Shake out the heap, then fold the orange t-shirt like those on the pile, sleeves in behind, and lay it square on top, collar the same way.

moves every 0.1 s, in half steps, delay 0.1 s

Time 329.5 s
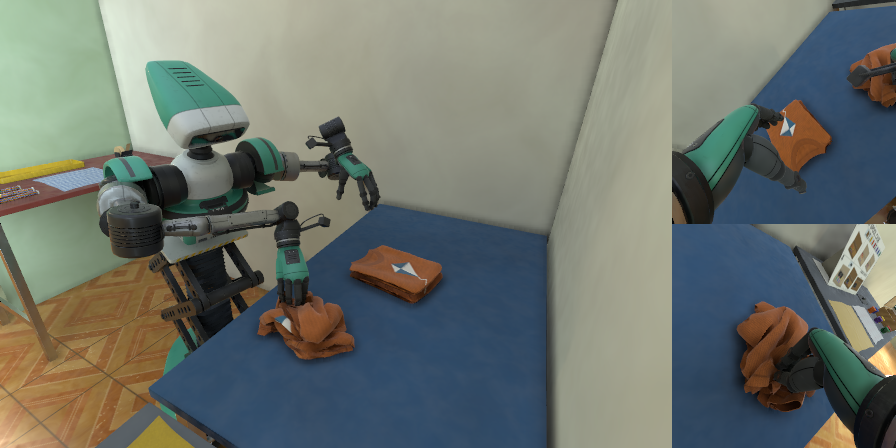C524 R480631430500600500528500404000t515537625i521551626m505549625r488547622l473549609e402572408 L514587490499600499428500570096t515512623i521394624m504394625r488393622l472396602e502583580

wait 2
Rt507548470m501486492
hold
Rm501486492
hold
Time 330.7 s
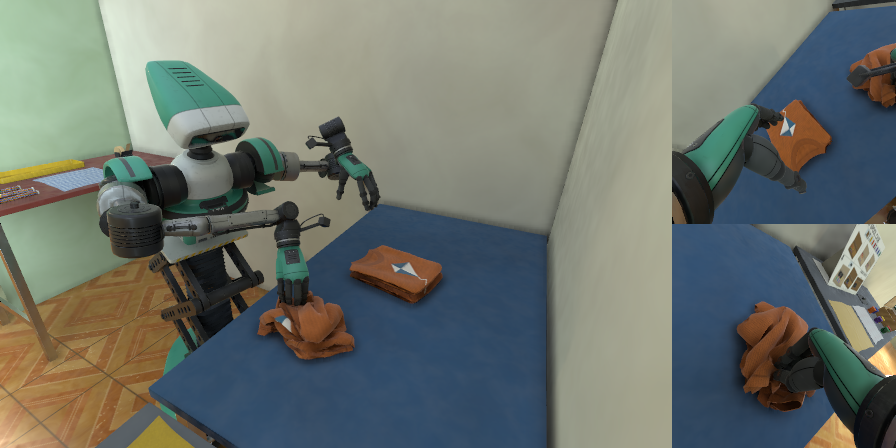C524 R480631430500600500528500404000t516538625i522551626m504548626r488547622l473549609e402572408 L514587490499600499428500570096t515512623i521394624m504394625r488393622l472396602e502583580

R500474500500498500500
R499462497
R500446496498496499500
R500436496
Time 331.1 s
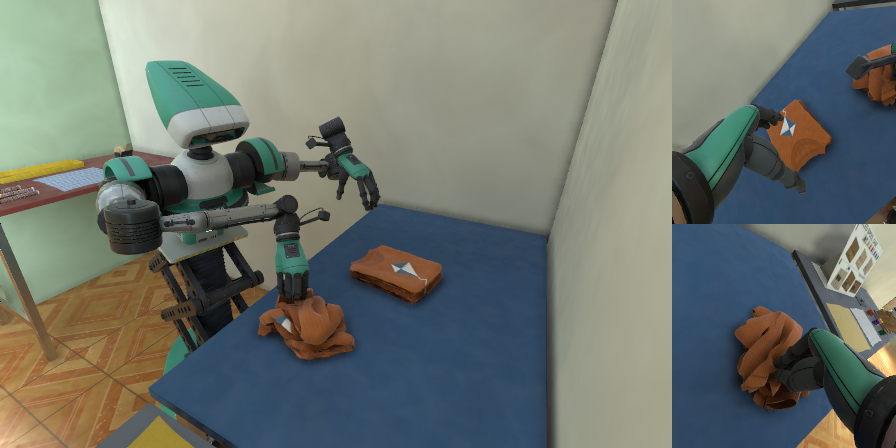C524 R480624430500600500529500404000t516538625i522551626m504548626r488547622l473549609e401568407 L514587490499600499428500570096t515512623i521394624m504394625r488393622l472396602e502583580

R500430496498496499500
R499426493498496499500
R500428491495492497500
R500428491490490497500
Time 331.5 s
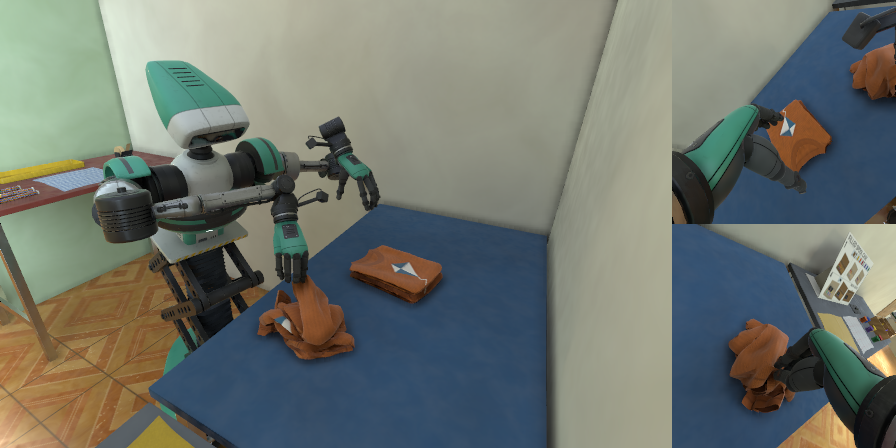C524 R480610428501600498532498405000t516538625i522551626m504548626r488547622l473549609e399562407 L514587490499600499428500570096t515512623i521394624m504394625r488393622l472396602e502583580

R500428491487490495500
R500428491487490495500
R501430489488490493500
R502430488487490495500
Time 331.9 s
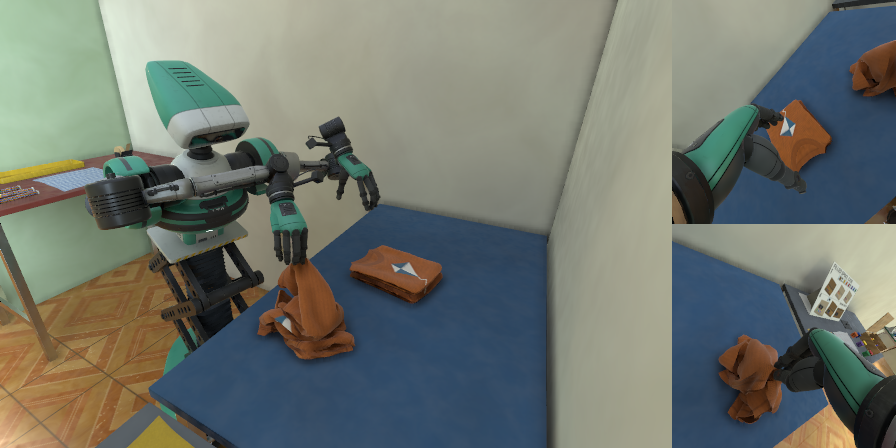C524 R480596426505599489539488409000t516538625i522551626m504548626r488547622l473549609e396555407 L514587490499600499428500570096t515512623i521394624m504394625r488393622l472396602e502583580

R503430486487490495500
R501432485487490495500
R501442487489492494500
R501454489491494495500
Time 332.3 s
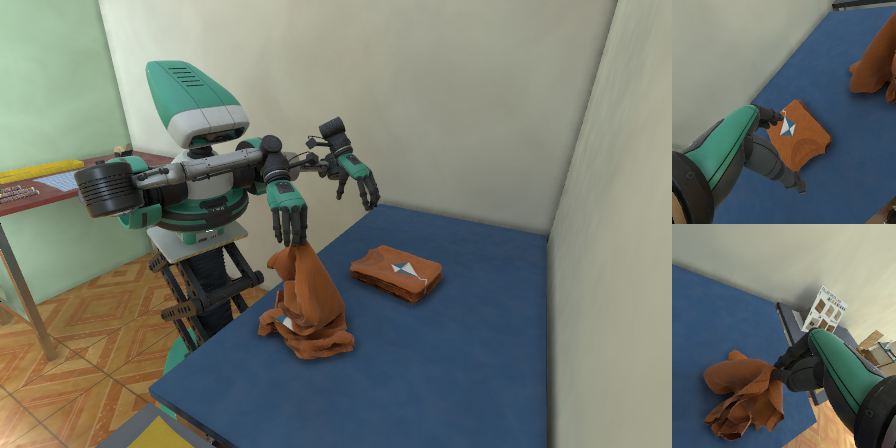C524 R481582423509598482544479413000t516538625i522551626m504548626r488547622l473549609e393549408 L514587490499600499428500570096t515512623i521394624m504394625r488393622l472396602e502583580

R501468494493496496500
R500480496
R501490498498498499500
hold
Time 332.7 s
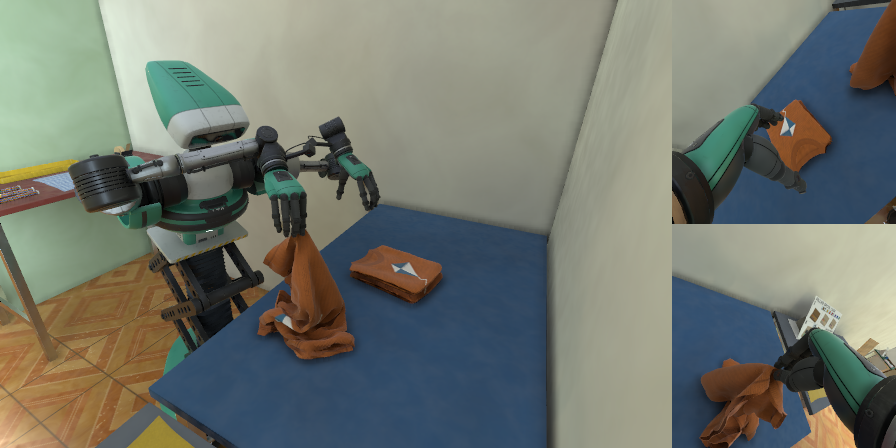C524 R481578422511597479546476414000t516538625i522551626m504548626r488547622l473549609e392548408 L514587490499600499428500570096t515512623i521394624m504394625r488393622l472396602e502583580

hold
hold
hold
hold
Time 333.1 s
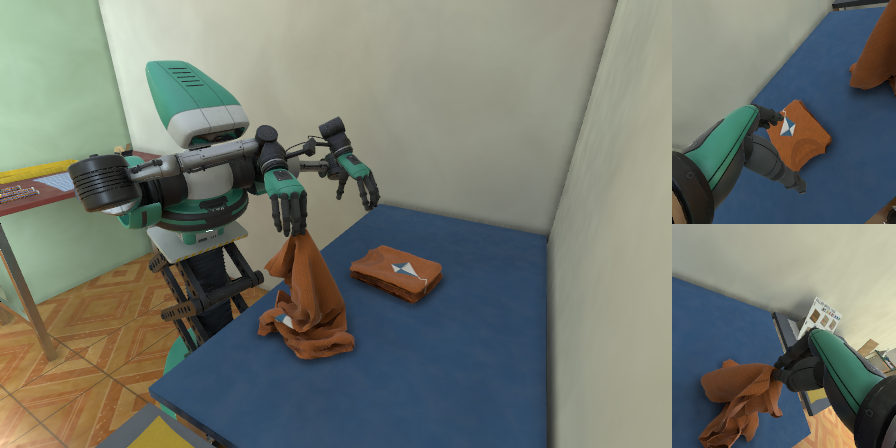C524 R481578422511597479546476415000t516538625i522551626m504548626r488547622l473549609e392548408 L514587490499600499428500570096t515512623i521394624m504394625r488393622l472396602e502583580

hold
hold
hold
hold
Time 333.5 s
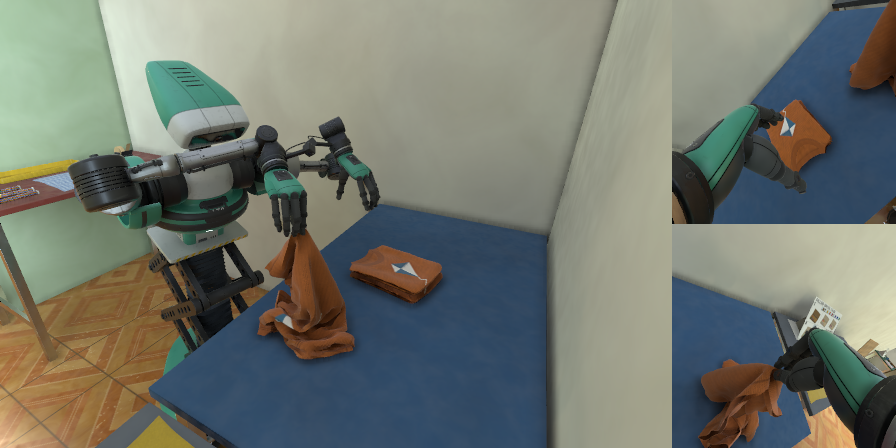C524 R481578422511597479546476415000t516538625i522551626m504548626r488547622l473549609e392548408 L514587490499600499428500570096t515512623i521394624m504394625r488393622l472396602e502583580

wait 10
R498494499
R498486499498498499500
R499474497496498495500
R500462496494496494500
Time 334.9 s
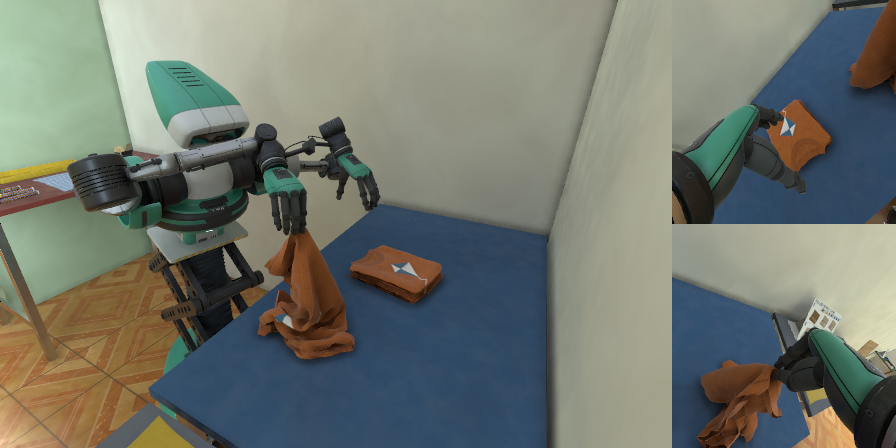C524 R481575421513597477546474415000t516538625i522551626m504548626r488547622l473549609e392547408 L514587490499600499428500570096t515512623i521394624m504394625r488393622l472396602e502583580

R501448494492494493500
R501436494489492492500
R501426494487492491500
R500420491485490490500
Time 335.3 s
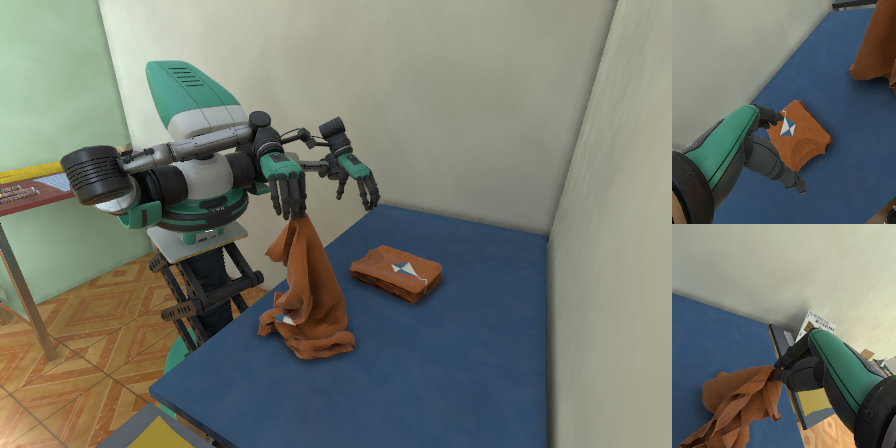C524 R482565420518594473549467419000t516538625i522551626m504548626r488547622l473549609e390544408 L514587490499600499428500570096t515512623i521394624m504394625r488393622l472396602e502583580

R501416489485490490500
R501418489486490488500
R501418489486490488500
R500416491486490488500
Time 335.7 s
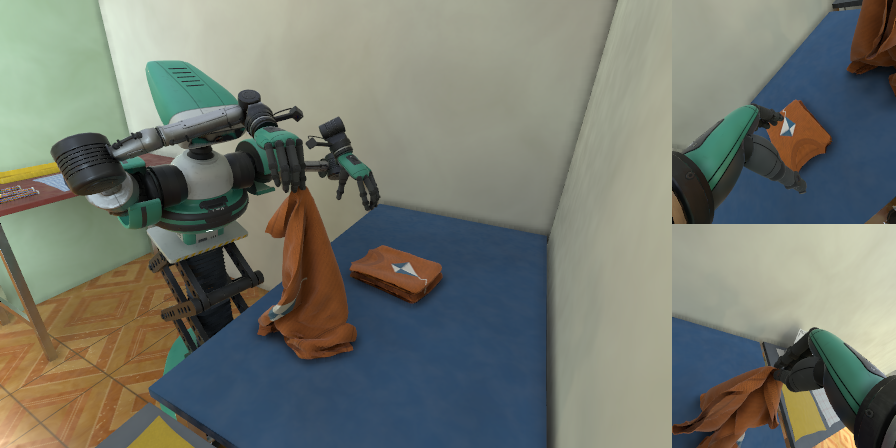C524 R483547417528589464551455427000t516538625i522551626m504548626r488547622l473549609e386538410 L514587490499600499428500570096t515512623i521394624m504394625r488393622l472396602e502583580

R500416491485490490500
R500416491485490490500
R500416491486490488500
R501418489488490489500
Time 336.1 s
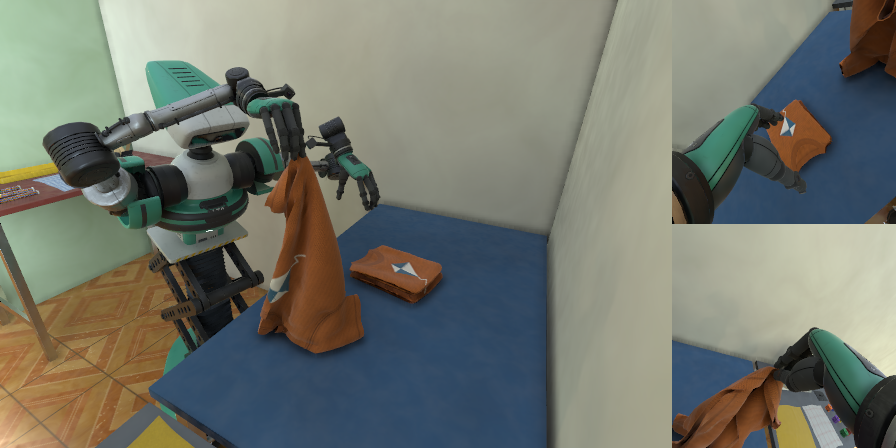C524 R483530415537583458552444436000t516538625i522551626m504548626r488547622l473549609e383534411 L514587490499600499428500570096t515512623i521394624m504394625r488393622l472396602e502583580

R501418489488490489500
R501420489485490490500
R502422492485492490500
R502430492487492491500
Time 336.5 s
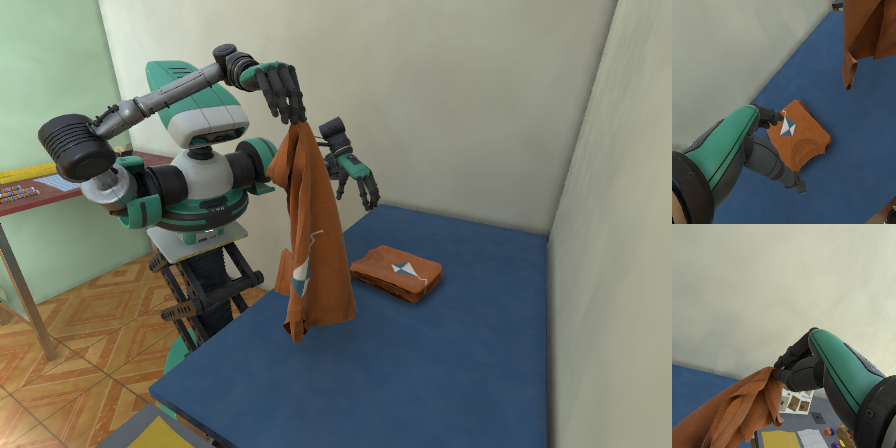C524 R484514413545576453552435444000t516538625i522551626m504548626r488547622l473549609e381531413 L514587490499600499428500570096t515512623i521394624m504394625r488393622l472396602e502583580

R501442494490492492500
R498454495492494493500
R499468497494496494500
R501480498
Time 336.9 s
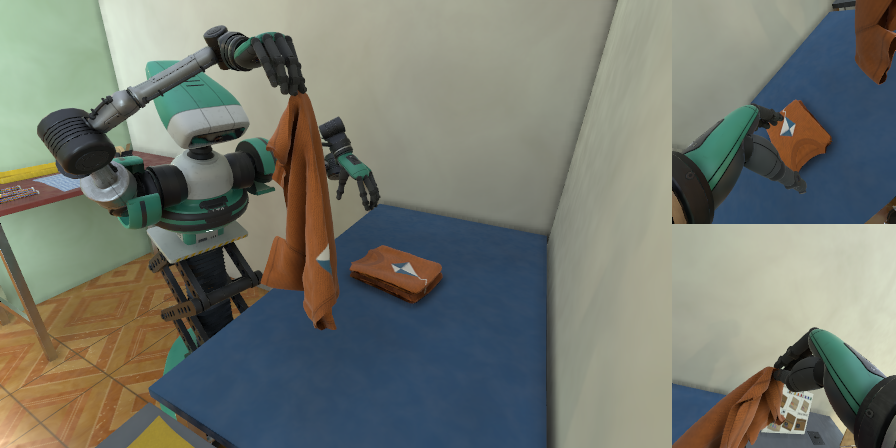C524 R484505411550572451552431450000t516538625i522551626m504548626r488547622l473549609e381529414 L514587490499600499428500570096t515512623i521394624m504394625r488393622l472396602e502583580

R500490500
hold
hold
hold
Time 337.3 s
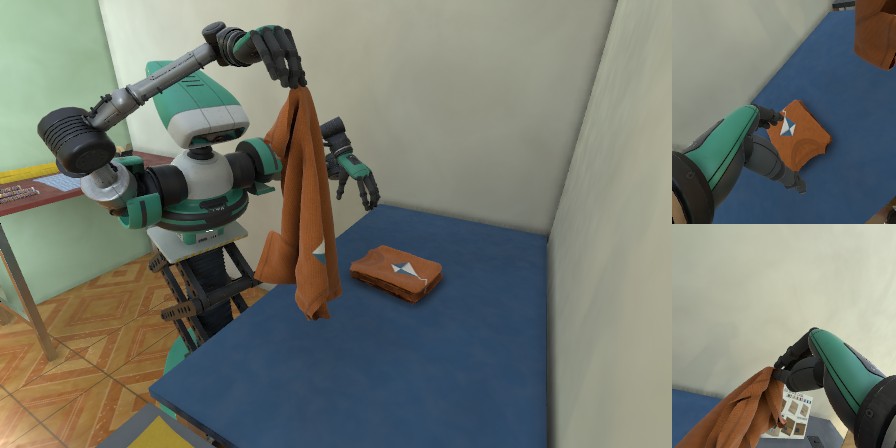C524 R485503411551571451551430451000t516538625i522551626m504548626r488547622l473549609e381529414 L514587490499600499428500570096t515512623i521394624m504394625r488393622l472396602e502583580

hold
hold
hold
hold
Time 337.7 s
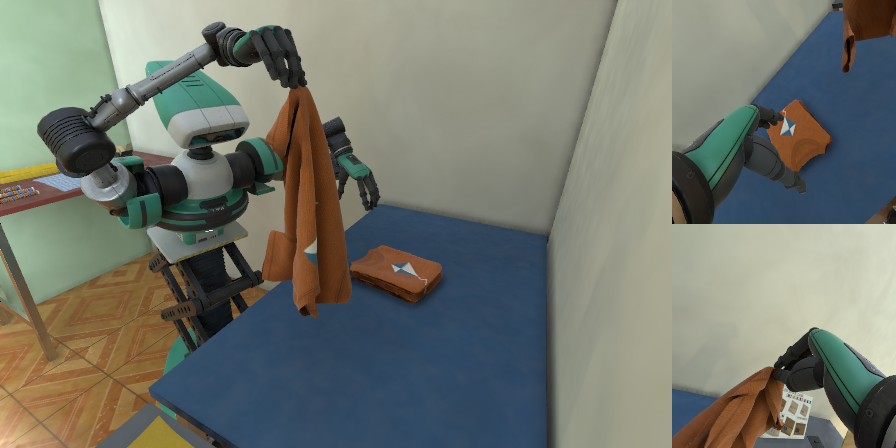C524 R485503411551571451551430451000t516538625i522551626m504548626r488547622l473549609e381529414 L514587490499600499428500570096t515512623i521394624m504394625r488393622l472396602e502583580

hold
hold
hold
hold
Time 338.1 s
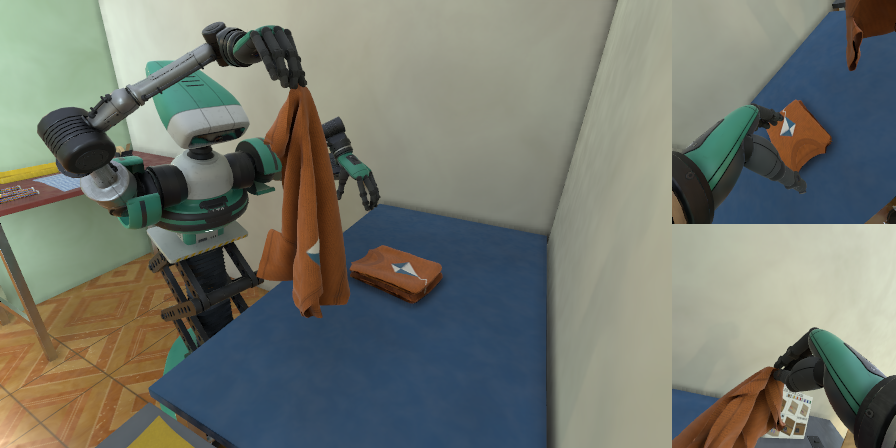C524 R485503411551571451551430451000t516538625i522551626m504548626r488547622l473549609e381529414 L514587490499600499428500570096t515512623i521394624m504394625r488393622l472396602e502583580

hold
hold
hold
hold
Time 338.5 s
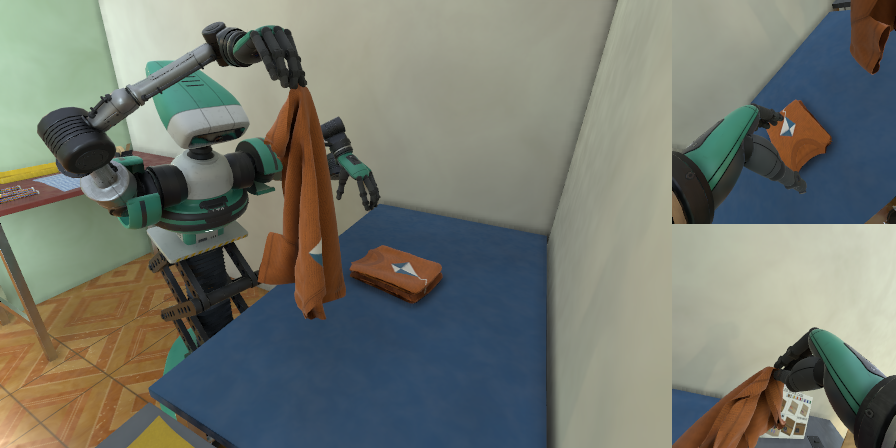C524 R485503411551571451551430451000t516538625i522551626m504548626r488547622l473549609e381529414 L514587490499600499428500570096t515512623i521394624m504394625r488393622l472396602e502583580

hold
hold
hold
hold
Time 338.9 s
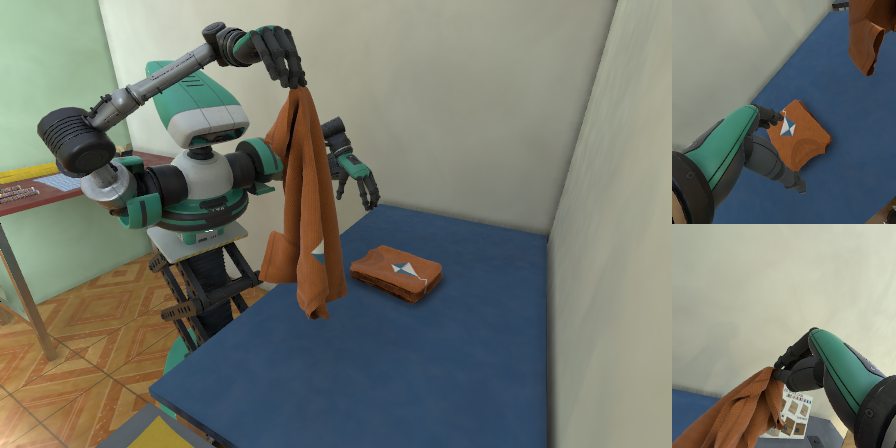C524 R485503411551571451551430451000t516538625i522551626m504548626r488547622l473549609e381529414 L514587490499600499428500570096t515512623i521394624m504394625r488393622l472396602e502583580

hold
hold
hold
hold
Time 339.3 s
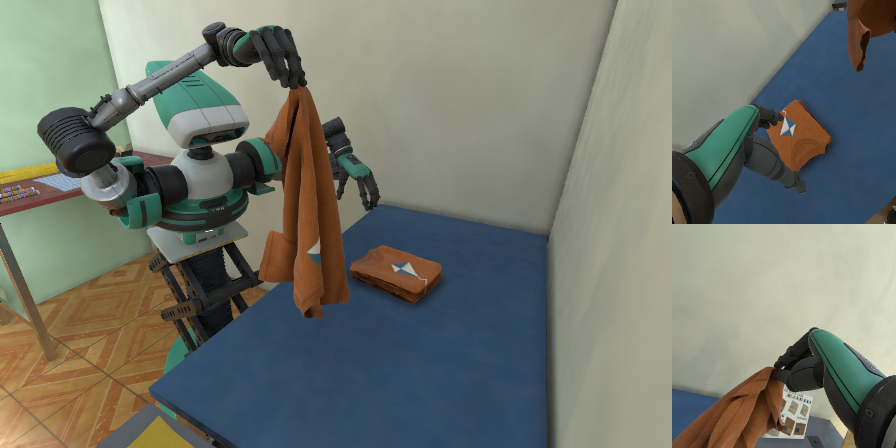C524 R485503411551571451551430451000t516538625i522551626m504548626r488547622l473549609e381529414 L514587490499600499428500570096t515512623i521394624m504394625r488393622l472396602e502583580

hold
hold
hold
hold
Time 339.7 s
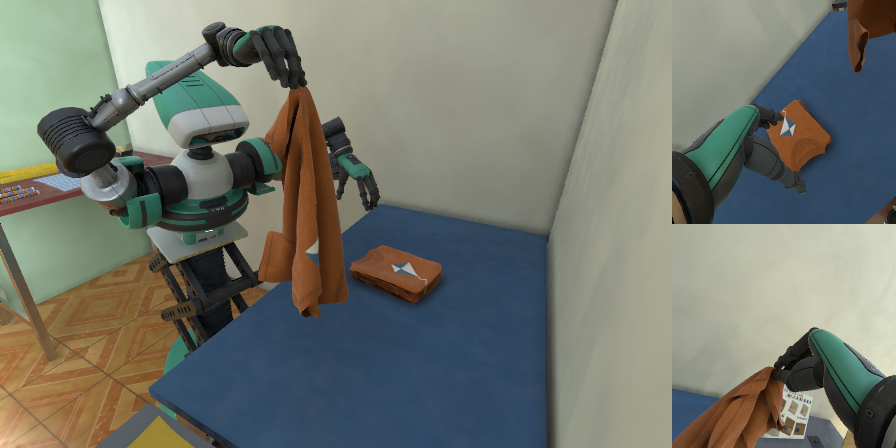C524 R485503411551571451551430451000t516538625i522551626m504548626r488547622l473549609e381529414 L514587490499600499428500570096t515512623i521394624m504394625r488393622l472396602e502583580

hold
hold
Ri495471484
hold
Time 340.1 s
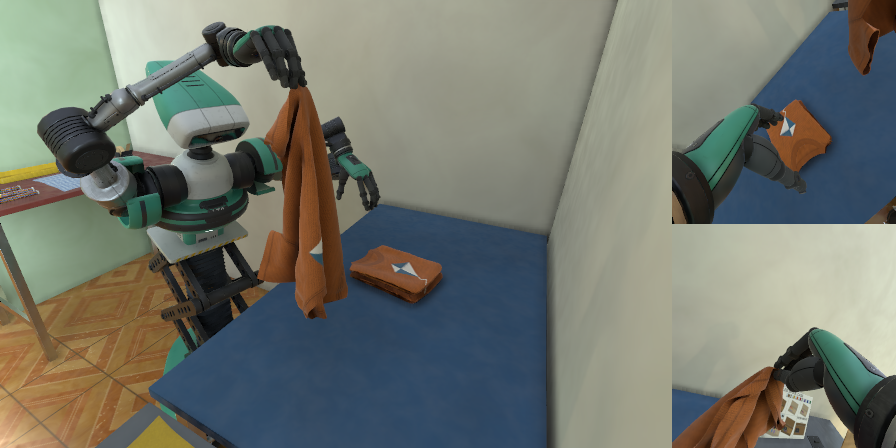C524 R485503411551571451551430451000t516538625i522551626m504548626r488547622l473549609e381529414 L514587490499600499428500570096t515512623i521394624m504394625r488393622l472396602e502583580

hold
Ri495471484
hold
hold
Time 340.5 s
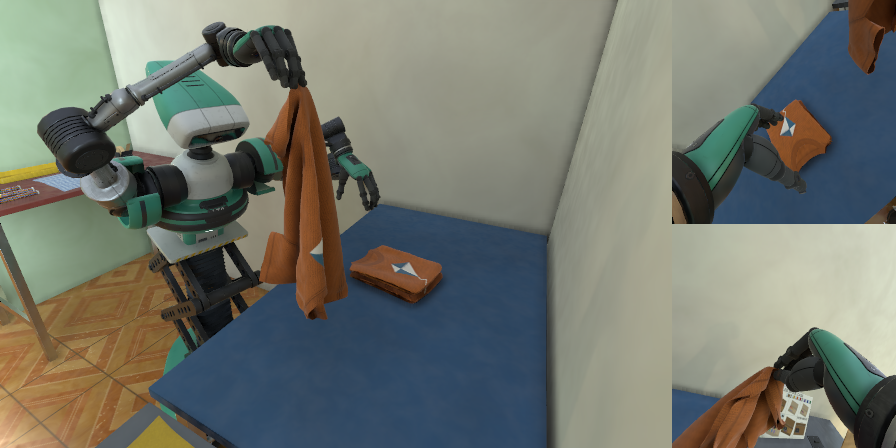C524 R485503411551571451551430451000t516538625i522551626m504548626r488547622l473549609e381529414 L514587490499600499428500570096t515512623i521394624m504394625r488393622l472396602e502583580

hold
hold
hold
hold
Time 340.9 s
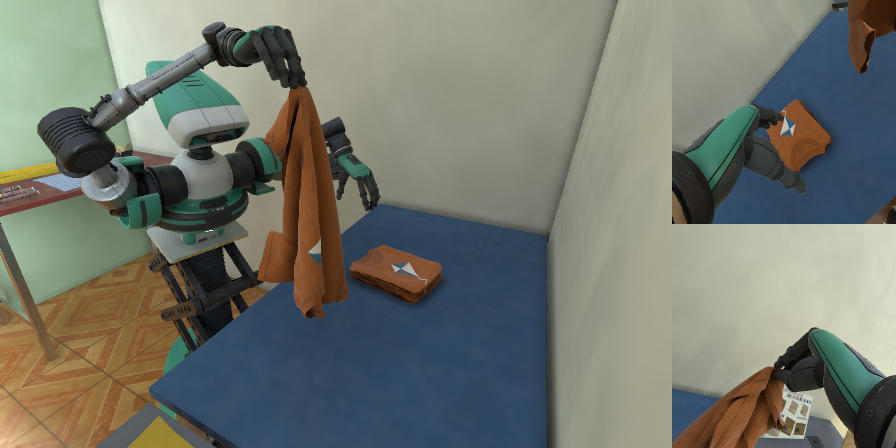C524 R485503411551571451551430451000t516538625i522551626m504548626r488547622l473549609e381529414 L514587490499600499428500570096t515512623i521394624m504394625r488393622l472396602e502583580

hold
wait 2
R500500500 L499496502
L499492502
R500502500e495494497 L497488501e499494497
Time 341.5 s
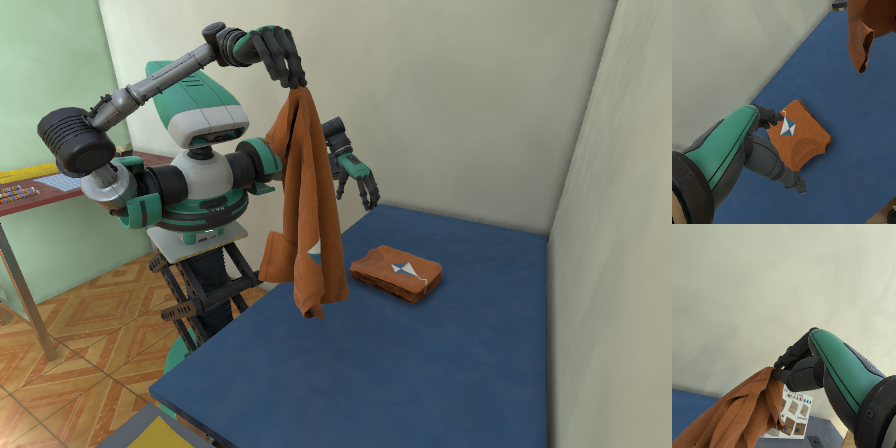C524 R485503411551571451551430451000t516538625i522551626m504548626r488547622l473549609e381529414 L514586490499600499428500570096t515512623i521394624m504394625r488393622l472396602e502583580

Re493490496 L498484499e496488498
Re490484497 L499478502e495482502
Re490486497 L499478502e495480502
Re488482498 L499474502e496476500
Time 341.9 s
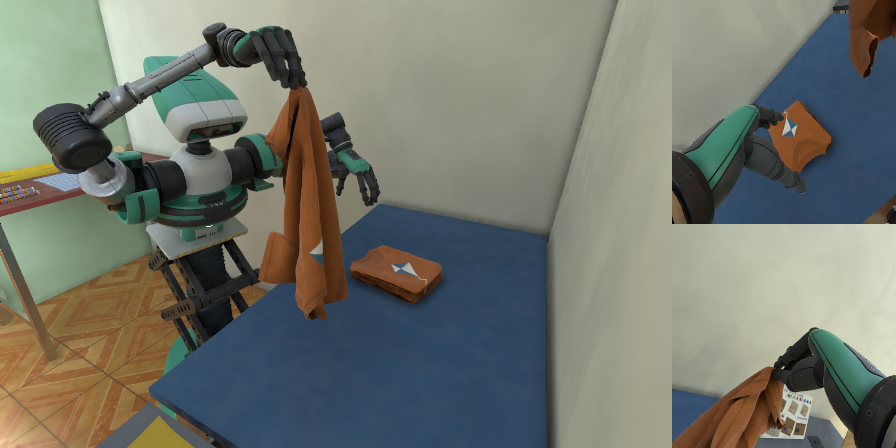C524 R485503411551571451551429451000t516538625i522551626m504548626r488547622l473549609e379526414 L513582491499600499428500570096t515512623i521394624m504394625r488393622l472396602e502580580

R501502498e488478498 L498470499e494472499
R501502498e486476497 L498466499e493470501
Re486474497 L500462500e493464501
Re486472497 L499462502e492462502
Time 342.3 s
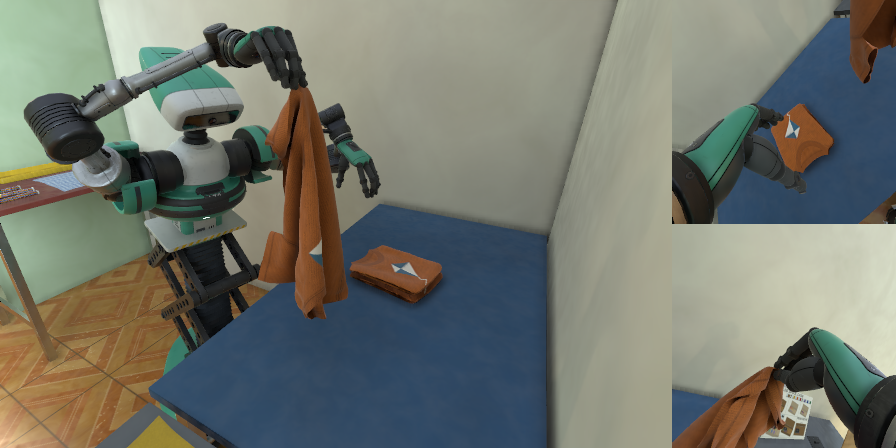C524 R485503411551571451551429451000t516538625i522551626m504548626r488547622l473549609e376521413 L513576490499600499428500570096t515512623i521394624m504394625r488393622l472396602e501574579

Re485470499 L500460500498500499500e492460502
Re487468499 L500456500e493460501
Re488472498 L500454500e493462496
Re487468499 L500452500e493456496
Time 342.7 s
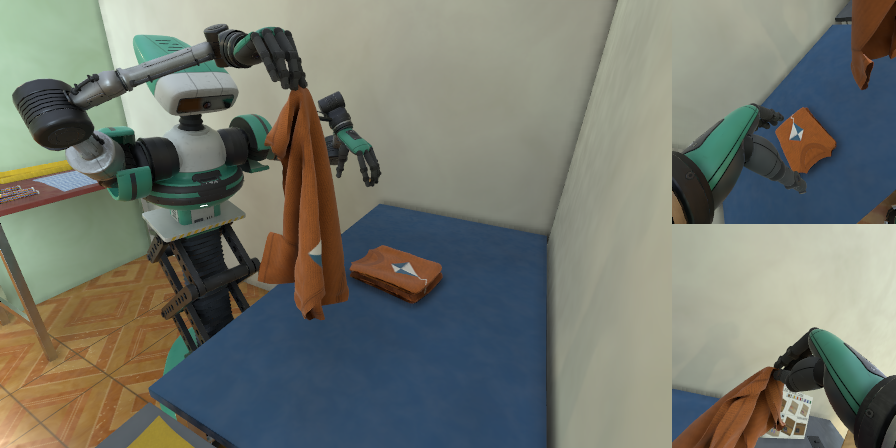C524 R485503411551571451551429451000t516538625i522551626m504548626r488547622l473549609e374516413 L513567491500600499428501570096t515512623i521394624m504394625r488393622l472396602e499566579

Re487468499 L498452499e493456496
Re488468500 L499452502e494456494
Re491470500 L500450500e495458493
R500500500e491470500 L500454500e494458494
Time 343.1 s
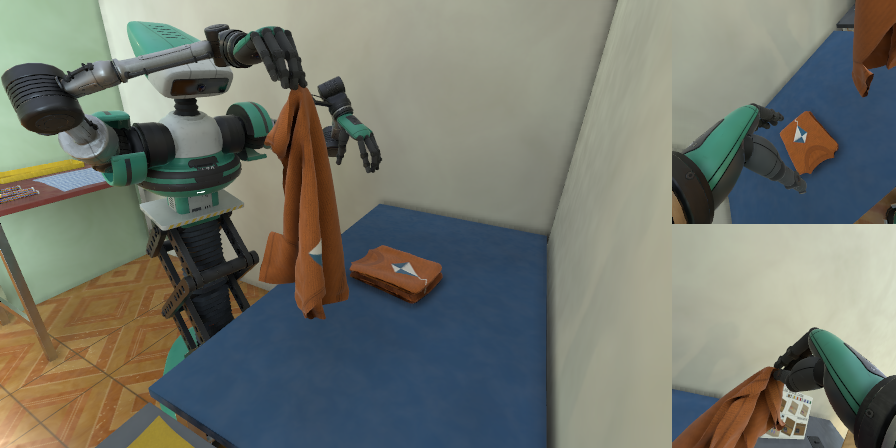C524 R485503411551571451551429451000t516538625i522551626m504548626r488547622l473549609e371509413 L513557490500600498428501570096t515512623i521394624m504394625r488393622l472396602e498557578

Re491468500 L500456500e495456497
Re491470500 L500458500e494458499
Re493470501 L500458500e495458497
Re494472499 L500462500e494460499
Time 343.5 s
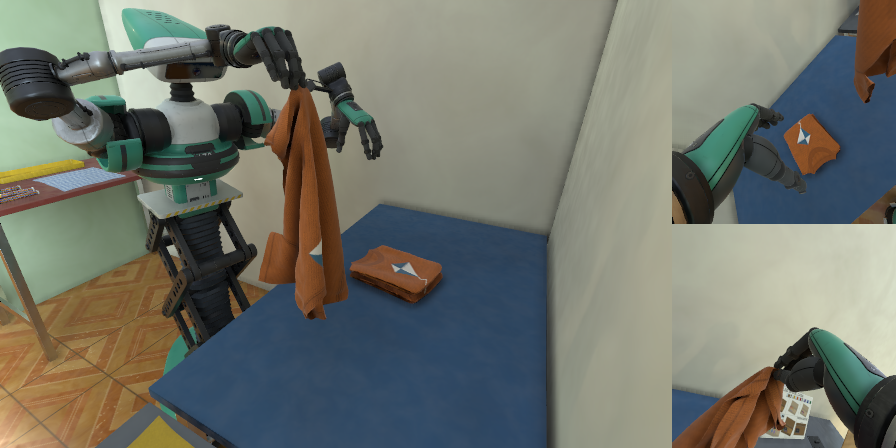C524 R485503411551571451551429451000t516538625i522551626m504548626r488547622l473549609e370504413 L513549490500600499428501570096t515512623i521394624m504394625r488393622l472396602e497551578

Re494470499 L500460500e494460499
R499498502e494468499 L500460500e494458499
Re496468500 L500460500502500501500e494458499
Re496468500 L500464500e494458503
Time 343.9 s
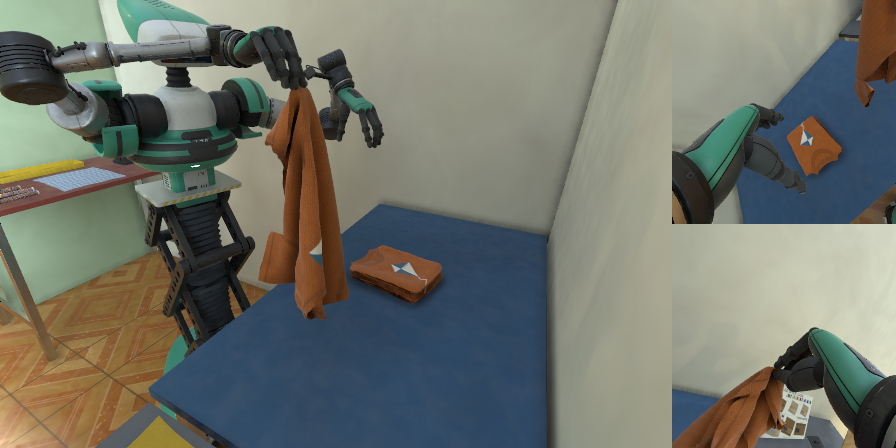C524 R485503411551571451551429451000t516538625i522551626m504548626r488547622l473549609e369497413 L514541490499600499428500570096t515512623i521394624m504394625r488393622l472396602e495541578

R500498500e496472500 L500468500e494462503
Re498478499 L500472500e495472502
Re498482499 L500476500e496478498
L500476500e498482499
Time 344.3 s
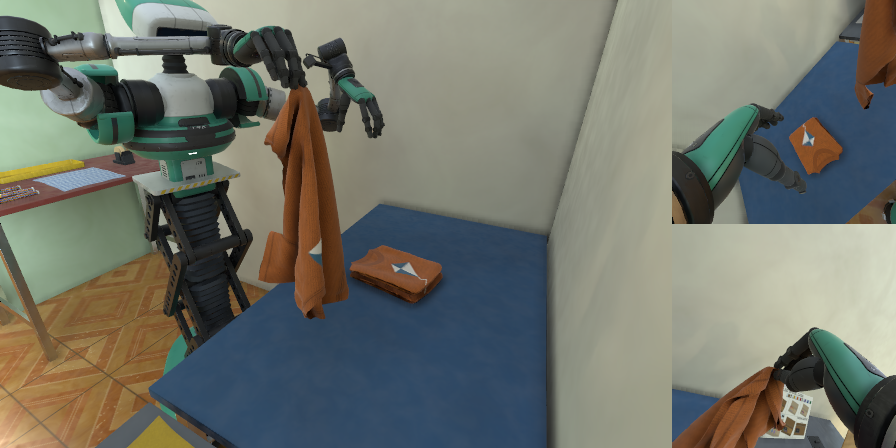C524 R485503412551571451551429451000t516538625i522551626m504548626r488547622l473549609e368493413 L514535490499600499428500570096t515512623i521394624m504394625r488393622l472396602e495536578

L500482500e499486497
L500486500e499490497
L500490500e499494497
Le499500497
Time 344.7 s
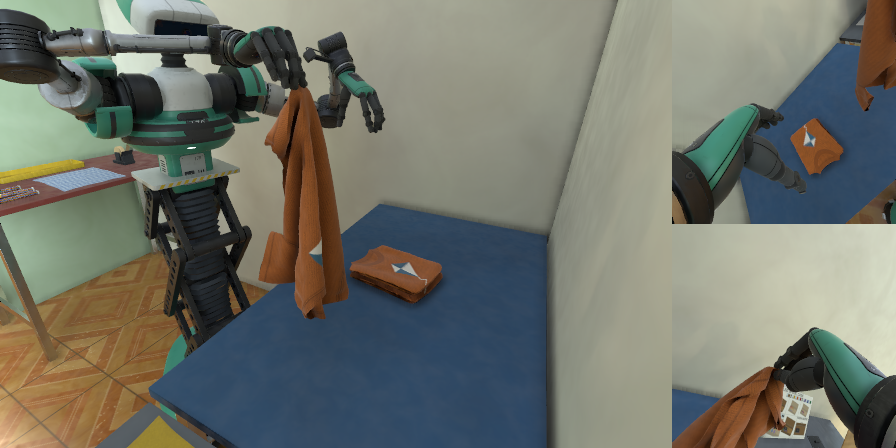C524 R485503411551571451551429451000t516538625i522551626m504548626r488547622l473549609e368490413 L514532490499600499428500570096t515512623i521394624m504394625r488393622l472396602e494532577

hold
hold
hold
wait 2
Lt500497501i500503501m500504500r500504500l500503502
